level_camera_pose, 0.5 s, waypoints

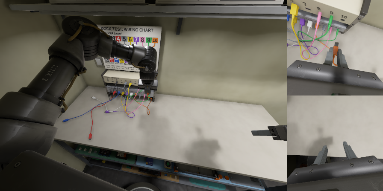R 504 412 207, -2 90 43, 100 -1 6, 50. L 29 449 509, 4 93 36, 99 0 -13, 14. Base. Camera 656, 0 69 73, 100 0 0
R626603302498590543600499506050 L507612377504593536599500487014 B500500500

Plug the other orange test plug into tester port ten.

L509615392506593537599500484000
